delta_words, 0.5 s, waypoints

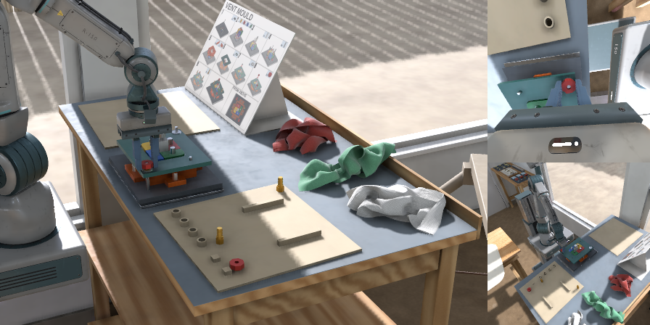R -218 737 1557, 0 100 0, -93 0 -36, 26. Base. Camera 1674, 0 43 90, 100 0 0

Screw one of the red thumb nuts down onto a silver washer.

R up 1 away 1 cw 59 tipright 1 close 26 B500500500
